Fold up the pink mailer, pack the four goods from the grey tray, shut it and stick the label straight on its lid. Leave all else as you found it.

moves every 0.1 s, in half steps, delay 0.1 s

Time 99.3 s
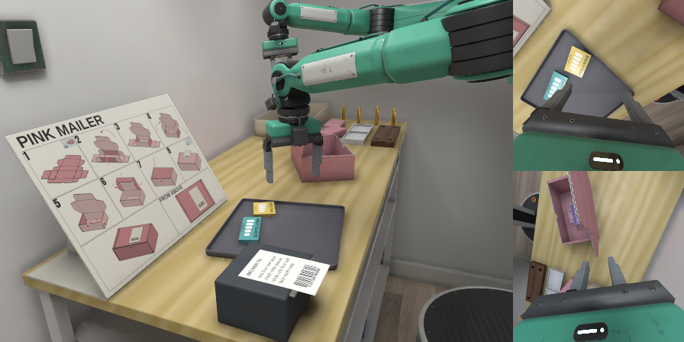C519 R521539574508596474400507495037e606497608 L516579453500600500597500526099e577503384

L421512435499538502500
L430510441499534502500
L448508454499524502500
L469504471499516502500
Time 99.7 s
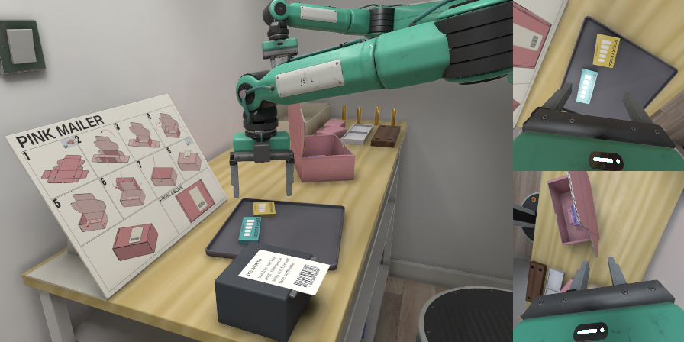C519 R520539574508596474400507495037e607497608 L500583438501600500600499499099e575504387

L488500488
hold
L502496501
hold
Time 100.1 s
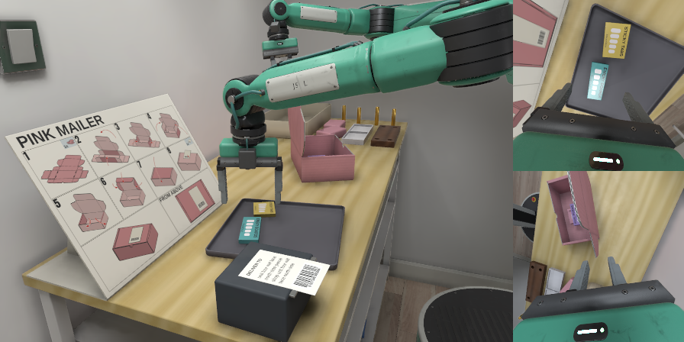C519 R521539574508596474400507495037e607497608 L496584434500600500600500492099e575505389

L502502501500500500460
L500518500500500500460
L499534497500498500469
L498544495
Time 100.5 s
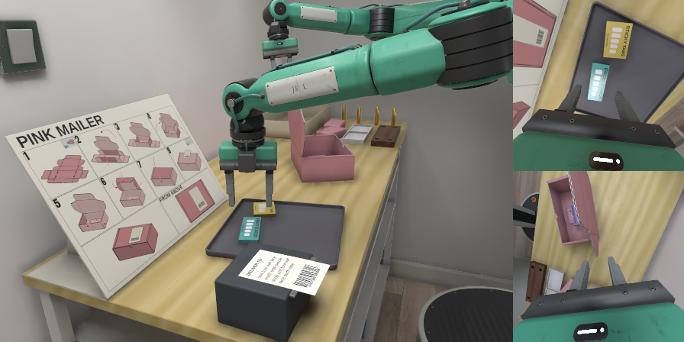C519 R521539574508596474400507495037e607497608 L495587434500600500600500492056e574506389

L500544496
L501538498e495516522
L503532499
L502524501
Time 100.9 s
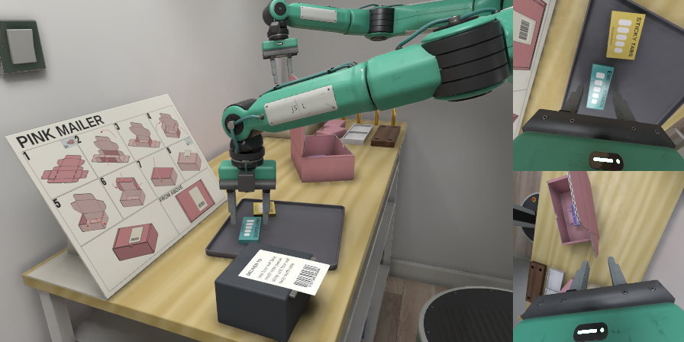C519 R520539574508596474400507495037e607497608 L495596433500600500600500493056e574510392

L502520501
hold
hold
hold
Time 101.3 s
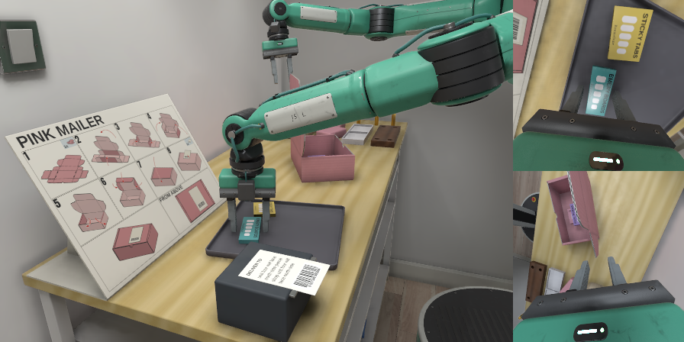C519 R520539574508596474400507495037e607497608 L495600433500600500600500493056e574512394

hold
hold
hold
L503498499
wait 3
L504496502500500500497
hold
L502496501499500502497
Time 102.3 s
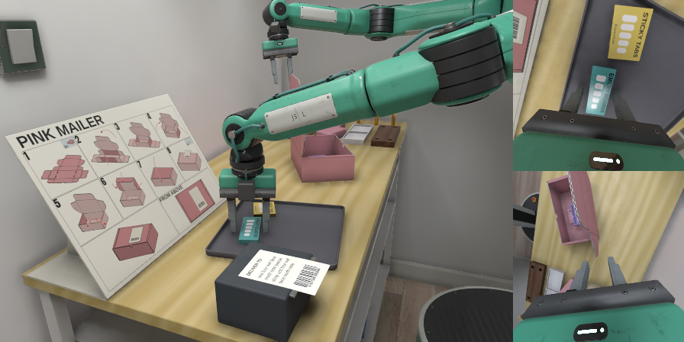C519 R521539574508596474400507495037e607497608 L495600433500600500600500493053e574512394

L503498499
L503498499500500500497
hold
L504498502500500500497
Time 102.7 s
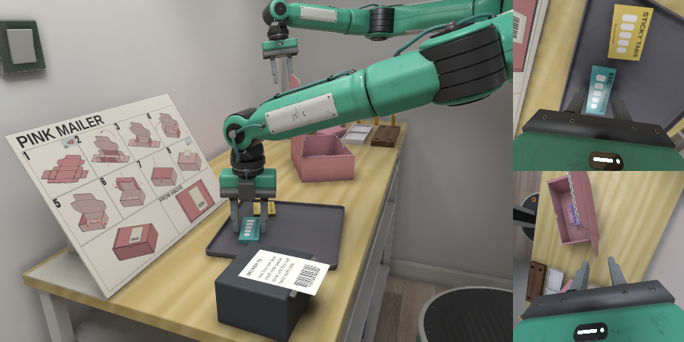C519 R521539574508596474400507495037e607497608 L495600433500600500600500493047e574512393

L504498502
L502496501500500500497
L502496501
L502496501500500500497
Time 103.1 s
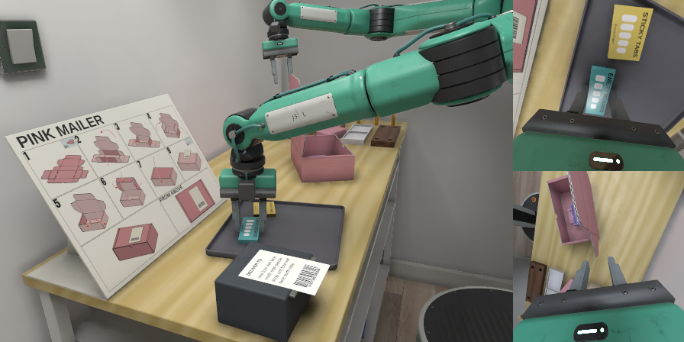C519 R521539574508596474400507495037e607497608 L495600433500600500600500493041e574512394

hold
hold
hold
L504488500
L504464500
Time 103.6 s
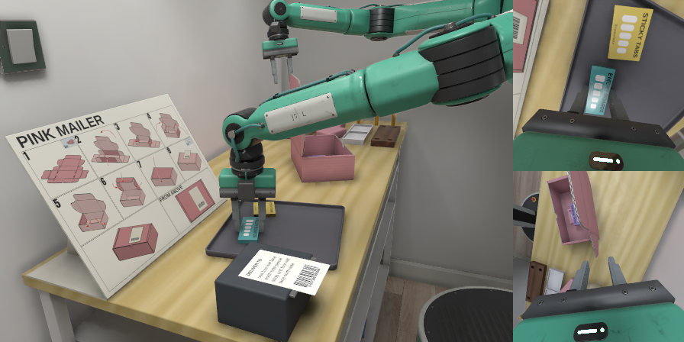C519 R520539574508596474400507495037e607497608 L495599433500600500600500493039e574512394

L510442507500496500500
L528428521500490500500
L546434535500480500500
L564454549500470500500e508478477
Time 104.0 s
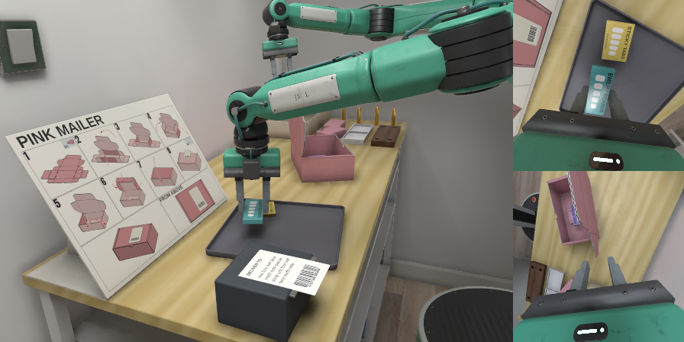C519 R520539574508596474400507495037e607497608 L498588436500600500600500498039e575507389

L575472559501464498500e504486486
L580480563501462498500e505492489
L581482565501462498500e502494494
L581482564501462498500e500498500
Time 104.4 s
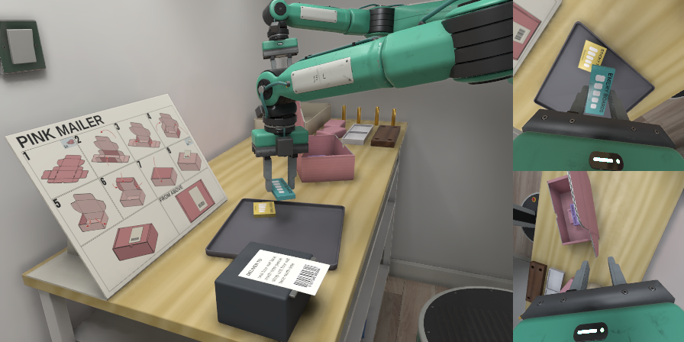C519 R521539574508596474400507495037e606497608 L513582448500600500597500524039e577503384

L580482563501460498500e498500504
L580482563501460498500e493498512
L579482565500462500500
L579480565500462500500
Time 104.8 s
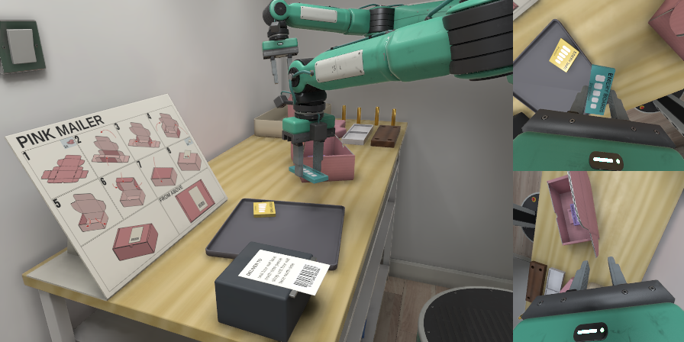C519 R521539574508596474400507495037e606497608 L530578462500600500586500551039e577502383

L579480565501462498500
L574482565501462498500
L565484567501462498500
L551488574501460498500e476506555
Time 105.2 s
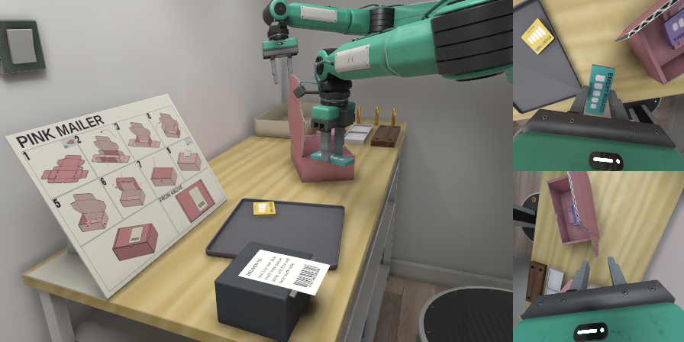C519 R521539574508596474400507495037e606497608 L545574476500600500569500573039e575503387

L535492581501460498500e472504569
L516494588500462500500
L501496592500462500500
L491496596500462500500
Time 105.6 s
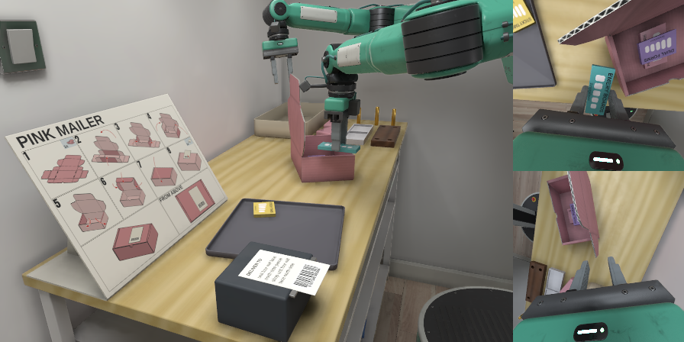C519 R521539574508596474400507495037e606497608 L551573494500600500545500589039e569504401

L486498598502462501500
L486498598502462501500
L486500597502462501500e491508601
L486504592502462501500e496506599
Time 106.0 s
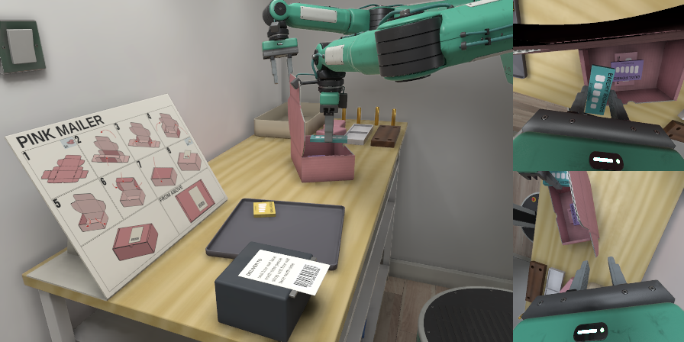C519 R521539574508596474400507495037e606497608 L547573515500600500518500598039e566507421

L487520581502466501500
L490552559502478501500
L494572534502488501500
L496574514
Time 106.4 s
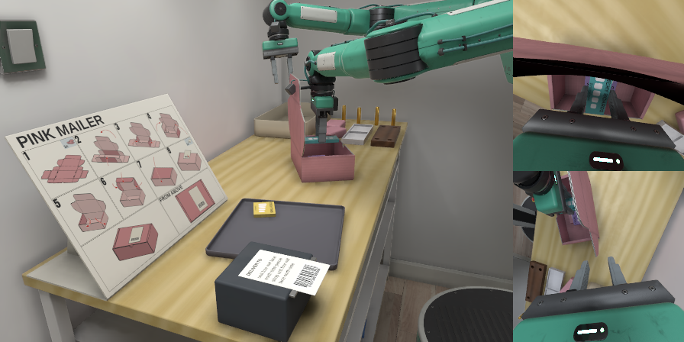C519 R521539575508596474400507495037e607497608 L545581531501600500497500600039e566510439

L499560502
L502542496e505520513
L502526496
L501510498
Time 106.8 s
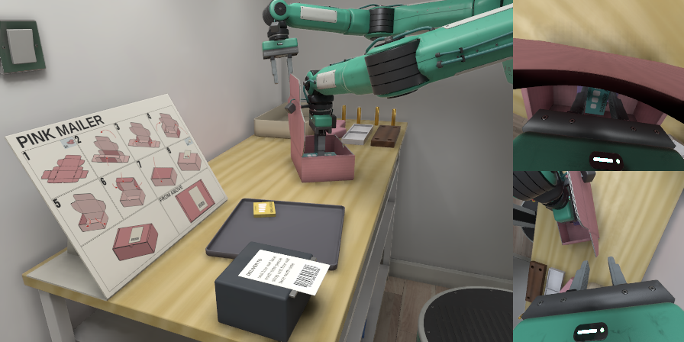C519 R521539574508596474400507495037e607497608 L545592532500600500496500600039e568517443

hold
L502500496
hold
L502500496500500500515
hold
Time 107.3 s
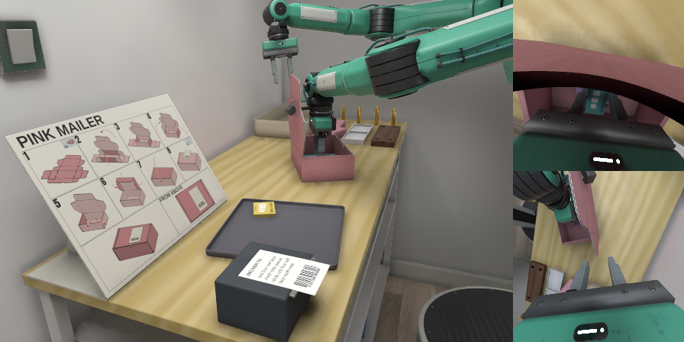C519 R521539575508596474400507495037e607497608 L545593532500600500496500600043e568518443

hold
hold
L503488499
L503464499
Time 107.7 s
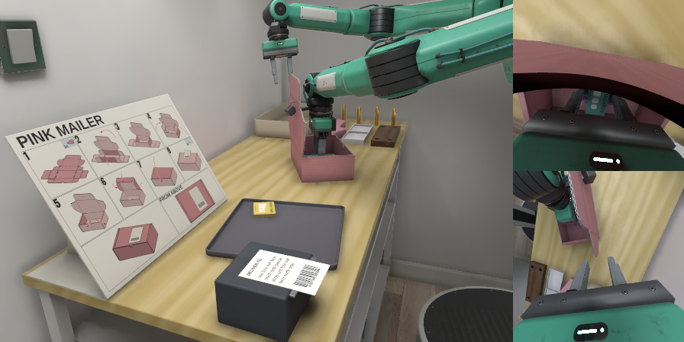C519 R521539574508596474400507495037e606497608 L545593531500600500496500600054e568518443

L505440498500506500500
L515422496500520500500
L523418486500532500500e487458484
L523432466499538502500e488460467
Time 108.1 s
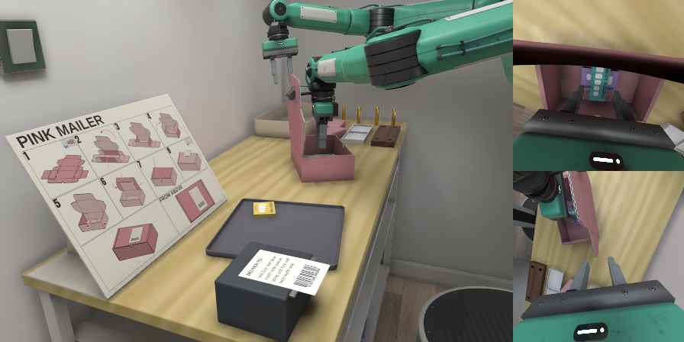C519 R521539575508596474400507495037e607497608 L546580531500600501506499600054e567513441

L518456443500538500500e492472444
L515480419498538499500e497486427
L513492405498538499500e502492416
L511498400500538500500e508494407
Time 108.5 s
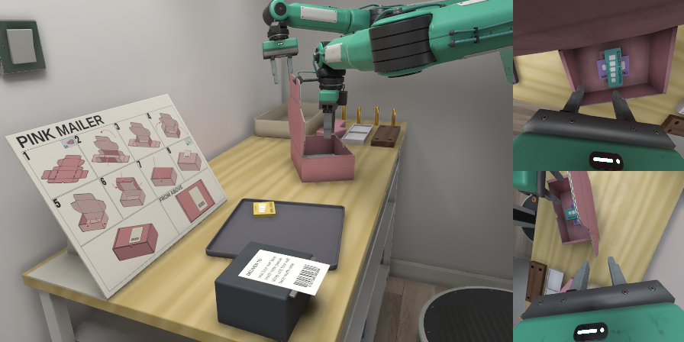C519 R521539575508596474400507495037e606497608 L550572518500600500533500594054e565506429

L511500400500536500500e512494407
L513500401498536499500e517494411
L506500405498538499500e520492413
L493502410500538500500e522494424
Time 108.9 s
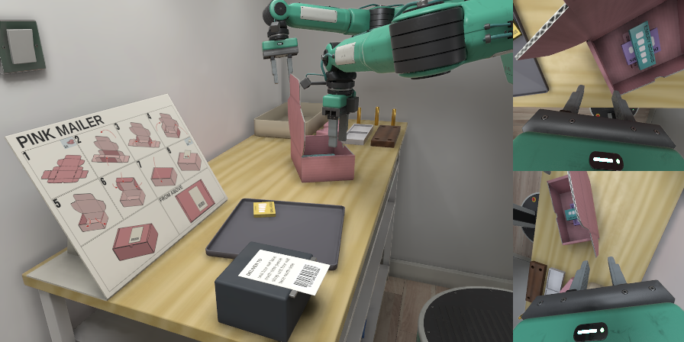C519 R521539574508596474400507495037e607497608 L552572497500600500558500581054e567504408

L478506421500538500500e521494437
L458508432498538499500e516496457
L440512441498538499500e511494470
L426516448500536500500
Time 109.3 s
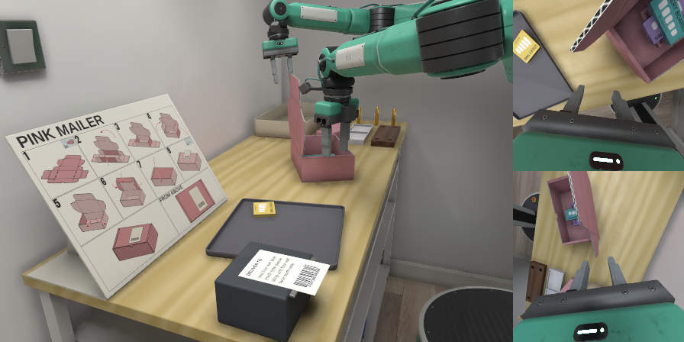C519 R521539574508596474400507495037e606497608 L545574481500600500579500562054e572503394

L418516453499536502500
L415516454499538502500
L417518455499538502500
L417516455499538502500
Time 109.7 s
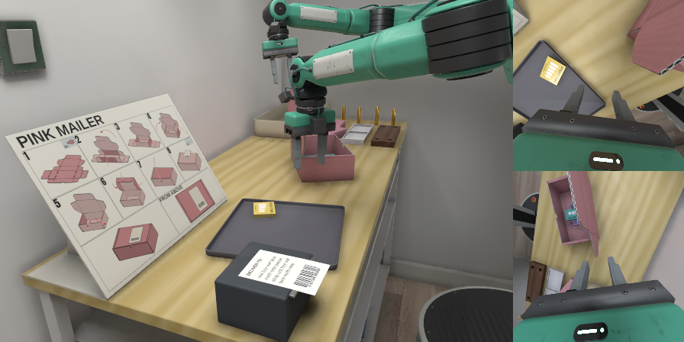C519 R520539574508596474400507495037e606497608 L527578470500600500592500538054e573503391

L416516457499538502500
L416516457499538502500e491502526
L423516460499534502500
L443510471499526502500
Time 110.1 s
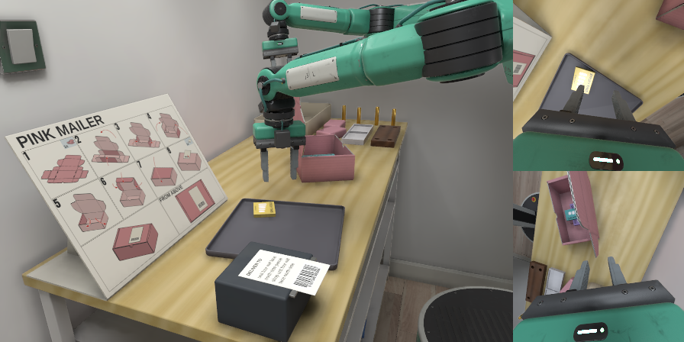C519 R520539574508596474400507495037e606497608 L509583461500600500599500512054e572504394

L467506481499518502500
L486500492
hold
hold
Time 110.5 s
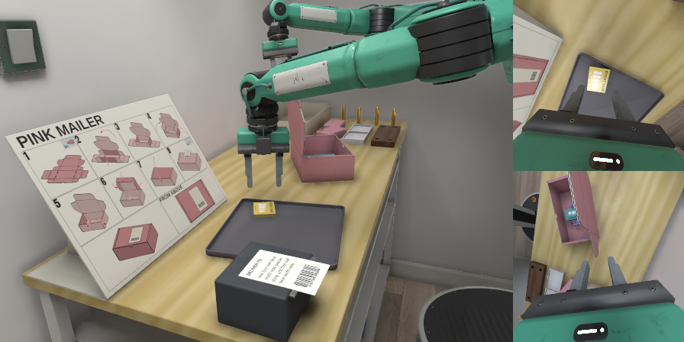C519 R521539574508596474400507495037e607497608 L503584457500600500600500501054e571505397

hold
L499522502500498500512
L498546504
L500556504
L501550503
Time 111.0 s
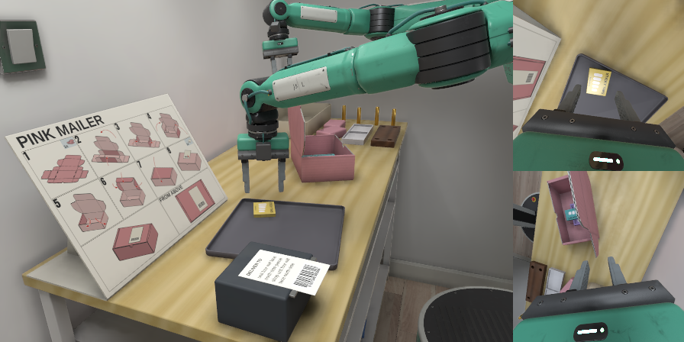C519 R521539574508596474400507495037e607497608 L502589457500600500600500502066e571507399

L500542500
L502532501
L502516501
hold
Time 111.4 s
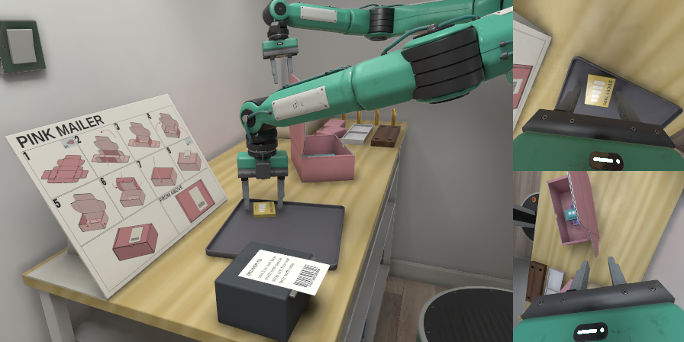C519 R521539574508596474400507495037e607497608 L502599458500600500600500502066e571513402

hold
hold
L502498501500498500497
hold
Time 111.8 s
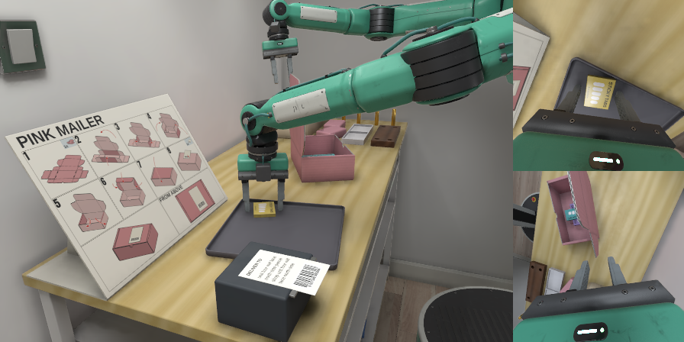C519 R521539574508596474400507495037e607497608 L502600458500600500600500502064e571513402

L503498499500500500497
L503498499
L503498499500500500497
hold
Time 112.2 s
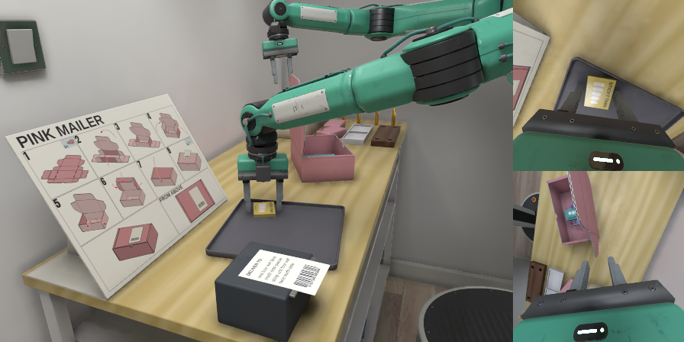C519 R521539574508596474400507495037e607497608 L502600458500600500600500502057e571513402

L502498501500500500497
hold
L503496499500500500497
L503496499
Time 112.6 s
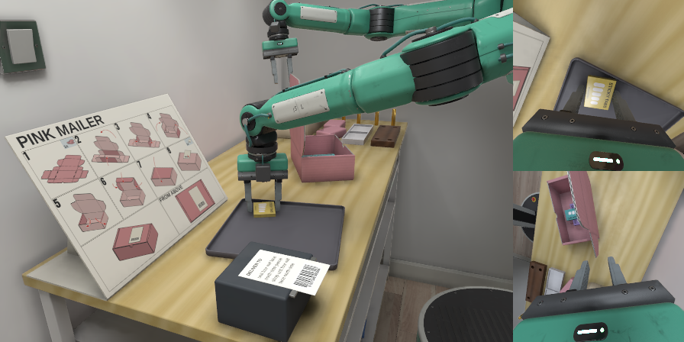C519 R521539574508596474400507495037e607497608 L502600458501600500600499502051e571513402

L503496499499500502497
L502498501
L502498501500500500497
hold
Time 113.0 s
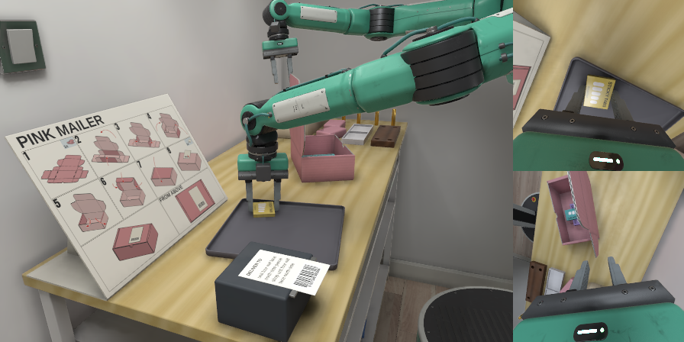C519 R521539574508596474400507495037e607497608 L502600458500600500600500502049e571513402

L504484500e496490505
L504458500e494476498
L514436504502496501500
L532428512500488500500
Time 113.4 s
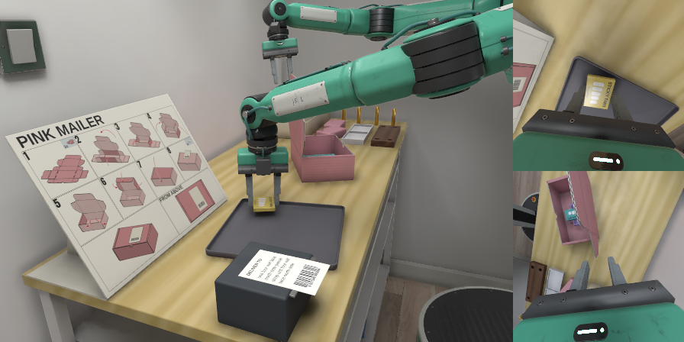C519 R520539574508596474400507495037e607497608 L502594458500600500600500503049e571510401

L552436520500476500500
L569454532500468500500
L578472536501464498500
L582478538501462498500e503488488
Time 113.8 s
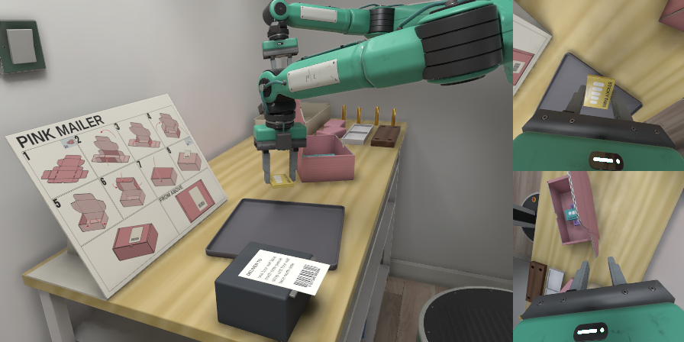C519 R521539574508596474400507495037e607497608 L514583463499600500598501521049e572505394

L584478537501460498500
L584478537501460498500
L584478537501460498500
L584478538500462500500
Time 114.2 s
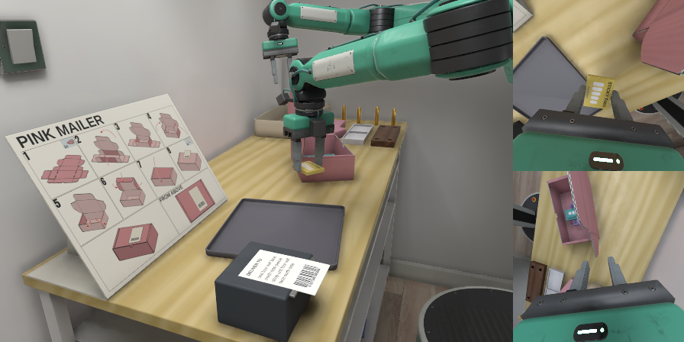C519 R521539574508596474400507495037e606497608 L531578471500600500588500548049e574503390

L578478541500462500500
L570480545501460498500
L558484553501460498500
L543488562501462498500e480504550
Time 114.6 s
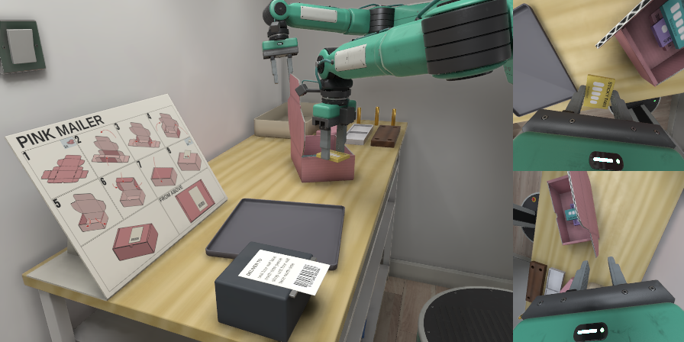C519 R521539574508596474400507495037e606497608 L546574480499600500570500571049e573503391

L526492570501462498500e477504564
L510494576501460498500e476508575
L499496582500460500500e478510582
L490498587500462500500
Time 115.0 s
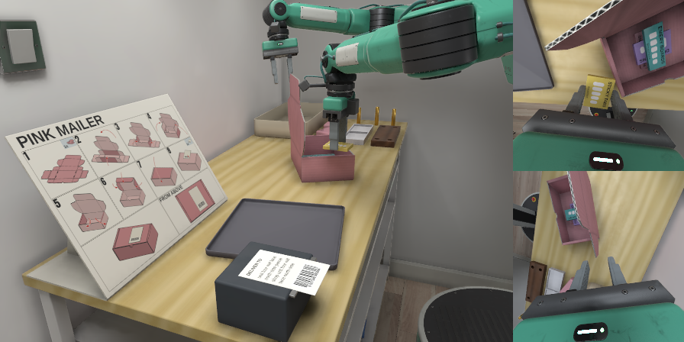C519 R521539574508596474400507495037e606497608 L550573496500600500547500588049e569504403

L485498589500462500500
L485498589502462501500
L488498588502462501500
L488502588502462501500e497506592
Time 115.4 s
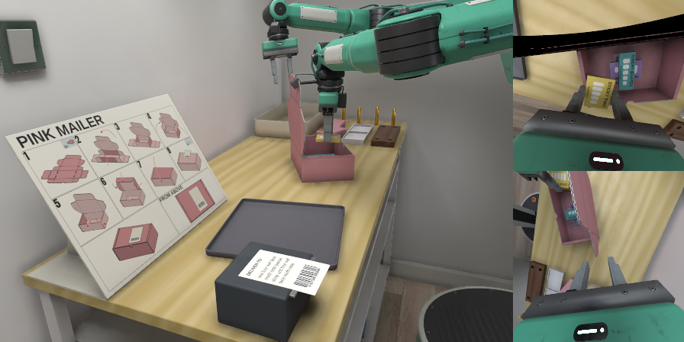C519 R520539574508596474400507495037e606497608 L547573515500600500520500598049e565506422

L488518578502466501500
L489542561502474501500
L493562536500484500500
L496566514
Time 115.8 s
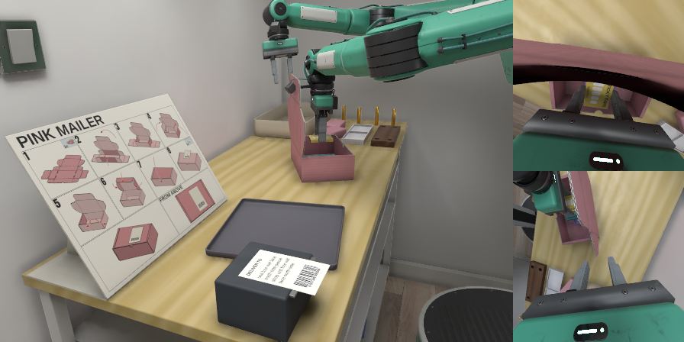C519 R521539575508596474400507495037e606497608 L545579531501600500497500600049e566509439

L500556500501498503500
L502540496
L502522496
L503510497
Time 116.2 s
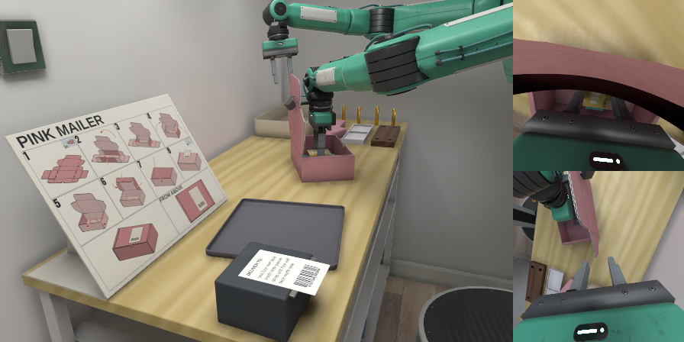C519 R521539574508596474400507495037e607497608 L544590532500600500495500600049e568516443

hold
hold
L501498498500500500511
hold
hold
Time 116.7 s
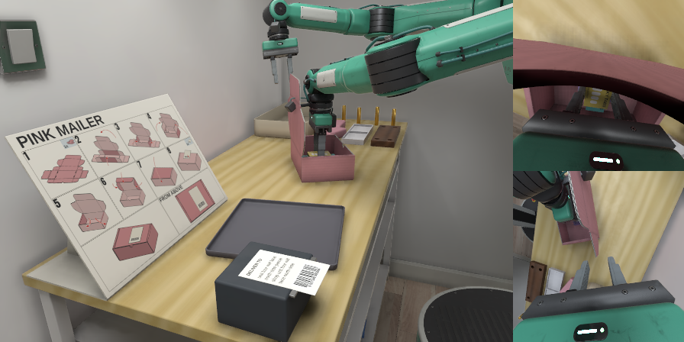C519 R521539575508596474400507495037e607497608 L544591532500600500495500600052e568517443

hold
L503494499
L503474499
L503452497502502501500e492474499
